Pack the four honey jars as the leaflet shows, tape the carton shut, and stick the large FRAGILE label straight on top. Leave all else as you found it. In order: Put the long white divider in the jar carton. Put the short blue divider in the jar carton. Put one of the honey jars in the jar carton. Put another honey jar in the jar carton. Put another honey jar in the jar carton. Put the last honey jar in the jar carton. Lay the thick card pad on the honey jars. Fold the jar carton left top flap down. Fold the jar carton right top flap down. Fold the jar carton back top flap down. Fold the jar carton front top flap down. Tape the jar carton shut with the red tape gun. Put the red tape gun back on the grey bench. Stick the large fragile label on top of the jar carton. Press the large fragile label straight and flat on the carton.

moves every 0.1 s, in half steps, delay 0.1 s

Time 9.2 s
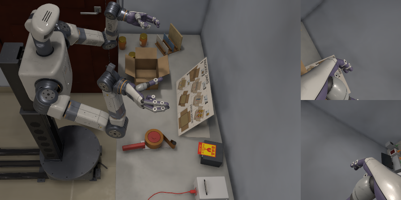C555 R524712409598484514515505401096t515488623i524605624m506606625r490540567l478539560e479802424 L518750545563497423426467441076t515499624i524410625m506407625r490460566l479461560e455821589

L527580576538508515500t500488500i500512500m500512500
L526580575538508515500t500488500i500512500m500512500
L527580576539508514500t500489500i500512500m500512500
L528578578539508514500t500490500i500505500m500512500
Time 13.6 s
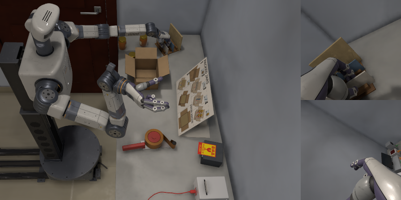C555 R524712409598484514515505401096t515488623i524605624m506606625r490540566l478539560e479802424 L551870634509599505413510452015t515469624i524439626m507438626r490460566l478461559e443819605

Lt500495500i500506500m500506500
Lt500495500i500507500m500506500
Lt500495500m500506500
Lt500495500
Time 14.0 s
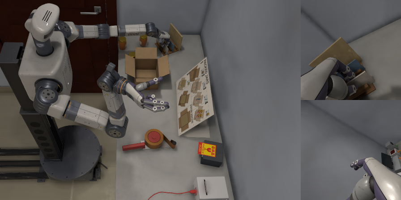C555 R524712409598484514515505401096t515488623i524605624m506606625r490540566l478539560e479802424 L551870634509599505413510452001t515463625i524447626m507447626r490460566l478461559e443819605

Lt500498499i499504499m499502499
Lt500493497i499505498m499503498r500500499
Lt501489496i498507497m499505497r500500497l501499498
L500490500t501487495
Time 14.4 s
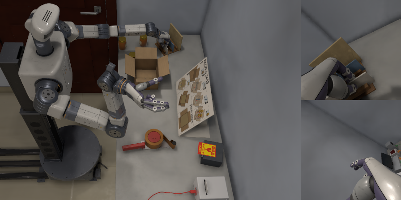C555 R524712409598484514515505401096t515488623i524605624m506606625r490540566l478539560e479802424 L551870634509599505413510452000t515463624i524449626m506448625r490460566l478461559e443819605

L500474500r500500497l501499497
L500458500i498507498r500500497
L498452497t501489496l500500498e495482518
L495448489m500505497r500500497l500500498
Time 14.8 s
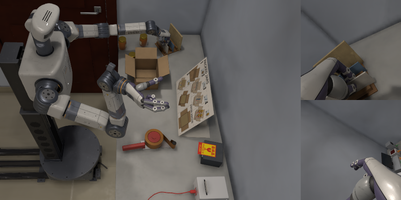C555 R524712409598484514515505401096t515488623i524605624m506606625r490540566l478539560e479802424 L551865634509599505413511452000t515462624i524449626m506448625r490460562l479460556e443818606

L492442479
L484434460500502497500i498505498r500499497l500499498
L476420441502502496500
L468416427502502496500t502488496m499505498r500499497l500499498
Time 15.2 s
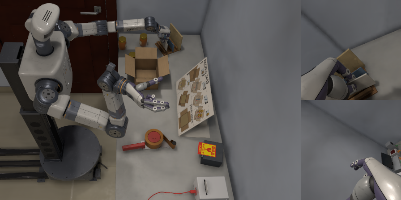C555 R524712409598484514515505401096t515488623i524605624m506606625r490540566l478539560e479802424 L548851627511599506412512453000t514463624i523451625m507448625r490459559l478459553e438816611

L468410420502502496500
L467412418502504496500
L467412418502504496500i500503499r500499499l500499499
L467418418502502496500
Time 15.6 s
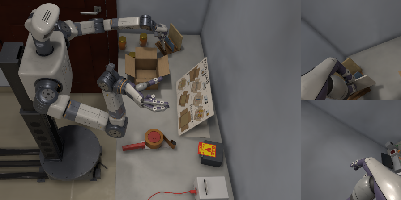C555 R524712409598484514515505401096t515488623i524605624m506606625r490540566l478539560e479802424 L542836613514599508412516455000t514463624i523451625m506448625r490459557l478459552e435815614

L466428417501502494500
L465444412501504494500e509496499
L463462409502504496500e508502494
L462482404502502496500e511510488
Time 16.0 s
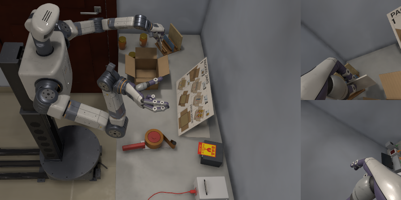C555 R524712409598484514515505401096t515488623i524605624m506606625r490540566l478539560e479802424 L535823597518598509412520457000t514463624i524451625m506448625r490458556l478458551e435814614

L461504400502502496500
L459522397502502496500
L458534395502504496500
L458542395502504496500
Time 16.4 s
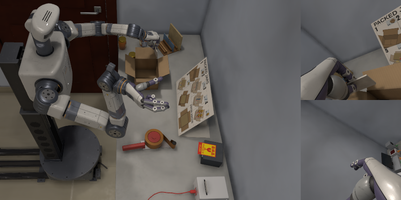C555 R524712409598484514515505401096t515488623i524605624m506606625r490540566l478539560e479802424 L528824578521597510412523458000t514463624i524451625m506448625r490458556l478458551e437818611

L458546400502502496500
L467552418500502497500
L477562447e489530481
L490558475e483520493
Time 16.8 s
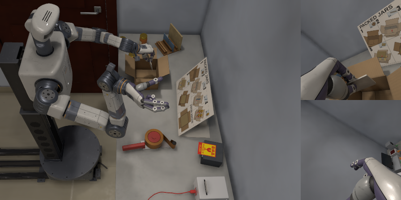C555 R524712409598484514515505401096t515488623i524605624m506606625r490540566l478539560e479802424 L520835559524596511412526460000t514463624i524451625m506448625r490458556l478458551e437828603

L497534495
L500510500500500500500t504487496m499506497r500499499
hold
hold
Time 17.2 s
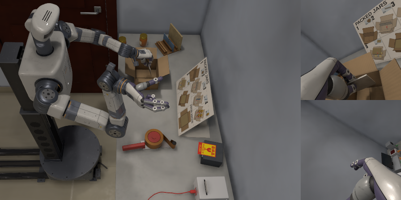C555 R524712409598484514515505401096t515488623i524605624m506606625r490540566l478539560e479802424 L520839558524597511412526460000t515463624i524451625m506448625r490458556l478458551e435829603

L500512497498486501500
L502528496497474502500
L504546495497474502500
L503556498498484501500
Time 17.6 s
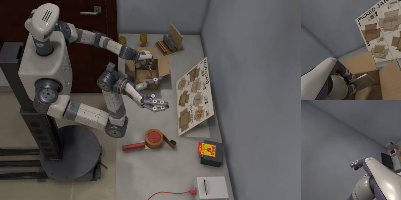C555 R524712409598484514515505401096t515488623i524605624m506606625r490540566l478539560e479802424 L520842558522597512417525451000t515463624i524451625m506448625r490457556l478458551e437831600

L502566499498492501500
L500570500e477516499
L498574501e477514502
L498572501
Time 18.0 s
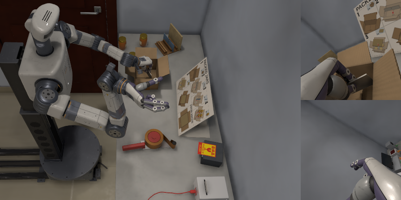C555 R524712409598484514515505401096t515488623i524605624m506606625r490540566l478539560e479802424 L520855557520597512419524446000t515463624i524451625m506448625r490457556l478458551e434835596

L500562497
L501550494
L501534492
L500524490
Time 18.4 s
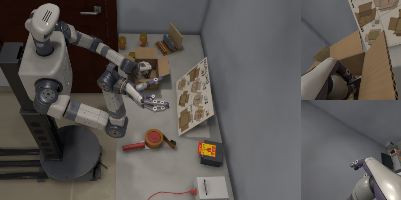C555 R524712409598484514515505401096t515488623i524605624m506606625r490540566l478539560e479802424 L520867557520597512419524446000t515463624i524451625m506448625r490457556l478458551e431838596

L499514491
L499510496
L500506497
hold
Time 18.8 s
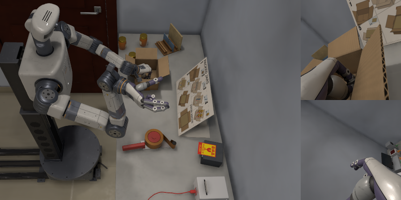C555 R524712409598484514515505401096t515488623i524605624m506606625r490540566l478539560e479802424 L520869556521597512419524446000t515463624i524450626m506448625r490457556l478458551e430839594

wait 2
Lt501493498i499502499m500503498
Lt501500500i500499500m500501500
Lt500502500i500497501m500498500
Lt500504500i500495501m500495500
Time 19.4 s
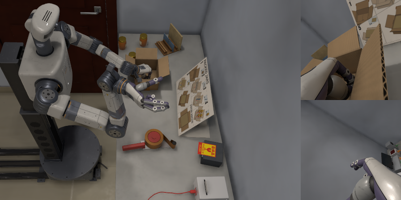C555 R524712409598484514515505401096t515488623i524605624m506606625r490540566l478539560e479802424 L520870555521597512419524446000t515464624i524451625m506448625r490457556l478458551e430839594

Lt500509499i501486500m500487500r500501502l500501501
Lt501512500i501482500m500486500r500503503l501502505
Lt500507500i500486500r500502506l500501503
Lt500502500i500492499r500501504l501502505
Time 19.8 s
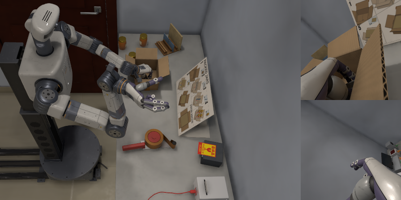C555 R524712409598484514515505401096t515488623i524605624m506606625r490540566l478539560e479802424 L520870555521597512419524446018t515472624i524440626m506437625r490459557l478459552e430839594

Lr500500503l501501504
Li500500499r500500502
L498492501r500500502
L497480500r500500502l500500502
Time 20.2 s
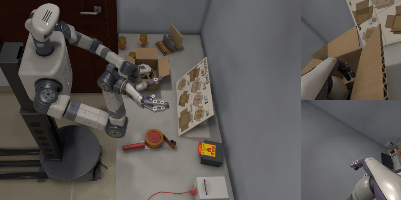C555 R524712409598484514515505401096t515488623i524605624m506606625r490540566l478539560e479802424 L520870555521597512419524446027t515474624i524433625m506433625r490460562l479461558e430839594

L496466498r500500502
L495458496r500500502
L493444497r500500502e516486508
L493428497e523480508
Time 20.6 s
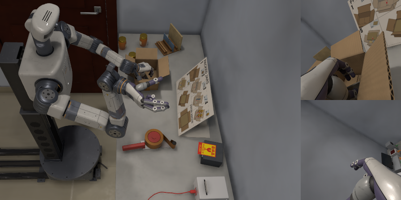C555 R524712409598484514515505401096t515488623i524605624m506606625r490540566l478539560e479802424 L519864555521597512419524446027t515474624i524433625m506433625r490460565l479461560e431838594

L496416501m501500500
L499414506
L511426522502500499500
L528450546504500499500
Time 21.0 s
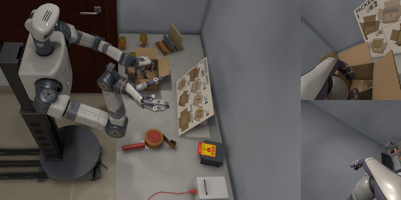C555 R524712409598484514515505401096t515488623i524605624m506606625r490540566l478539560e479802424 L518849555521597512419524446027t515474624i524433625m506433625r490460566l479461560e435834596

L544474572506502498500
L555492588509502499500e496468540
L560498599509500496500e494466541
L563500600508500497500
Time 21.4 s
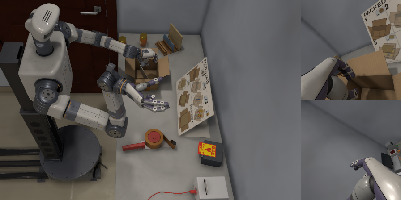C555 R524712409598484514515505401096t515488623i524605624m506606625r490540566l478539560e479802424 L526842567522596515419527448026t515474624i524433625m507433625r490460566l479461560e437829601

L562500598508500497500
L562500598508502497500
L558502599509500496500
L552504601509500496500
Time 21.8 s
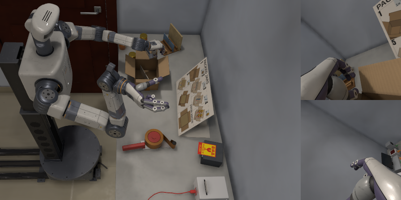C555 R524712409598484514515505401096t515488623i524605624m506606625r490540566l478539560e479802424 L539842589523595521419531450026t515474624i524433625m507433625r490460566l479461560e437823607

L546506603509500496500
L535510605508502497500e496476522
L526516606508502497500e492478523
L517518611509500496500e487480524
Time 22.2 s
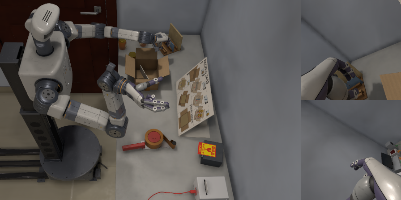C555 R524712409598484514515505401096t515488623i524605624m506606625r490540566l478539560e479802424 L547843606525593526419535452026t515474624i524433625m507433625r490460566l479461560e437820609

L510522611509500496500
L504524613510500497500
L500528610509502499500
L500530608508502497500
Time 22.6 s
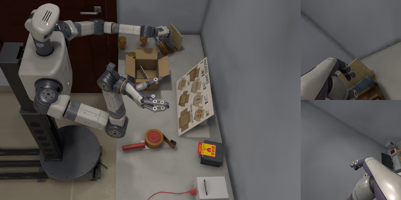C555 R524712409598484514515505401096t515488623i524605624m506606625r490540566l478539560e479802424 L550847628526591531420539454026t515474624i524433625m507433625r490460566l479461560e434816614

L505538590508500497500
L510550566
L512546538
L508528514
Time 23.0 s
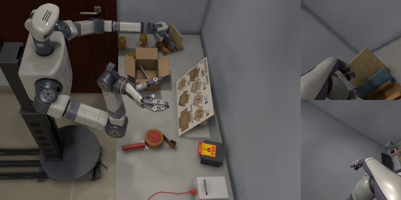C555 R524712409598484514515505401096t515488623i524605624m506606625r490540566l478539560e479802424 L550854647528589535420542456026t515474624i524433625m507433625r490460566l479461560e435816614

hold
hold
L500498500
hold
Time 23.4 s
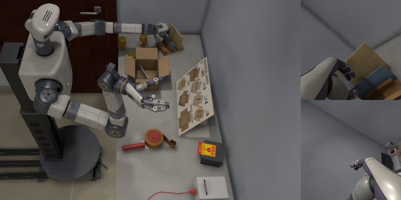C555 R524712409598484514515505401096t515488623i524605624m506606625r490540566l478539560e479802424 L551858648528589535420542457026t515474624i524433625m507433625r490460566l479461560e436817612

L503502500
L506518505
L510534515
L513542518
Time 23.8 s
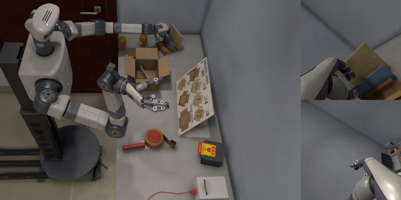C555 R524712409598484514515505401096t515488623i524605624m506606625r490540566l478539560e479802424 L552859649528589535420542457026t515474624i524433625m507433625r490460566l479461560e437817612

L513542518
L513540515
L512536514
L507522510
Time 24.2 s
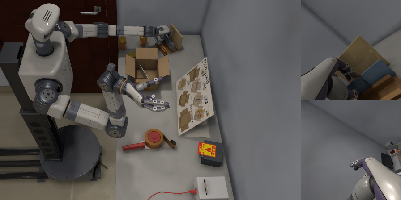C555 R524712409598484514515505401096t515488623i524605624m506606625r490540566l478539560e479802424 L554867652528589535420542456026t515474624i524433625m507433625r490460566l479461560e442818607

L502510503
hold
hold
Rt500511501i500485501m500488500 Lt500496500i500504500m500505500
hold
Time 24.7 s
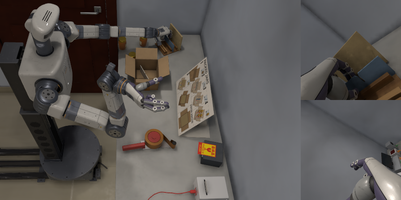C555 R524712409598484514515505401096t515488623i524605624m506606625r490540566l478539560e479802424 L555870653528589536420542457026t515474624i524433625m507433625r490460566l479461560e445818604

Rt500513501i500487500m500488500 Lt500496500i500505500m500505500
Rt500512500i500490500m500488500 Lt500496500i500505500m500505500
Rt500513500i500488500m500488500 Li500505500m500505500
Rt500512500i500488500m500488500 Lt500497500i500505500m500505500
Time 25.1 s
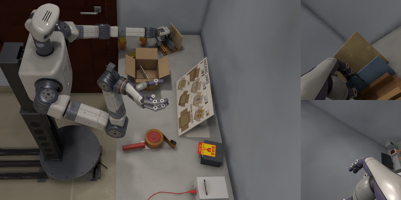C555 R524712409598484514515505401073t515502624i524588625m506592625r490540566l478539560e479802424 L555870653528589536420542457016t515470624i524438625m507438625r490460566l479461560e445818604

Rt500511500i500489500m500488500 Lt500496500i500505500m500505500
Rt500511500i500490500m500488500 Li500505500m500505500
Rt500510500i500495500m500489500 Lt500496500i500505500m500505500
Rt500508500i500496500m500495500 Lt500496500i500505500m500505500
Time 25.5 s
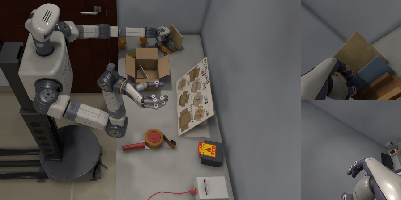C555 R524712409598484514515505401043t515517624i524574626m506576625r490540566l478539560e479802424 L555870653528589536420542457006t515465624i524444625m507445625r490460566l479461560e445818604

Rt500503500i500498500m500497500 Lt500496500
Rt500500499 Lt500497499i499501499m499502498
Rt500504499i500496499m500496499r500500498l501500499 Lt501493497i498502498m499504497r500500498l500500498
Rt500501500i500499500m500499500r500500499l501500500 Lt501489496i498504498m499505497r500500497l501500497
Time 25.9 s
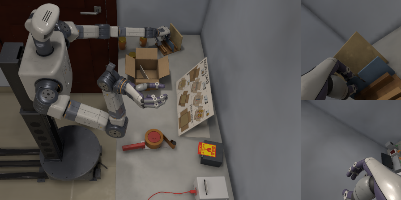C555 R524712409598484514515505401031t515523624i524570626m506570625r490540566l478539560e479802424 L555870653528589536420542457001t515464625i524448626m507447626r490460566l479461560e445818604

R506514508497492500500e491518487 L501492502
R512538521490480497500i500502500r500500501e476550480 L501474502m499506497r500500497l501499497
R519558531487468495500i500501500m500501500e463576479 L500460500r500500497
R521566537484462494500 L499454496l500500498
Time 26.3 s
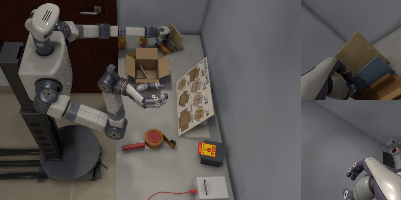C555 R525715411597484519520502402029t515524624i524569625m506569625r490540566l479539560e478806423 L555868654528589535420542456000t515463624i523448625m506447625r490460563l479461557e444817605

R520564539484462494500 L496454488498502497500m500506497r500500497l500500498
R522566541484462494500 L495450476494502495500e472490530
R523566540484462494500 L492448457489504491500t501490497r500499497l500499498e463492534
R522564538484462494500 L489444429482506485500
